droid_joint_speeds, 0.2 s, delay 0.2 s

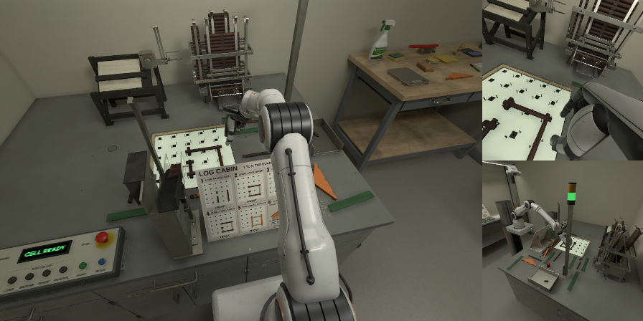R joints 5 53 68 22 35 -27, 850 33 910, -8 31 -95, 99 -6 -11, 29, tips 22 32 176, 21 101 178, 9 62 105, -14 57 94, -30 55 84. Torso joints 575. Base. Head -12 47. Camera 21 140 1642, 67 -14 -73, -21 -98 0

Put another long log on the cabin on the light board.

[0.00, 0.00, 0.00, 0.00, 0.00, 0.00, 0.79, 0.000, 0.000, 0.000, 0.000, 0.000, 0.000, 0.000, 0.000, 0.000, 0.000, 0.000, 0.000, 0.000, 0.000, 0.000, 0.000, 0.001, -0.206, -0.01, 0.00, 0.00]
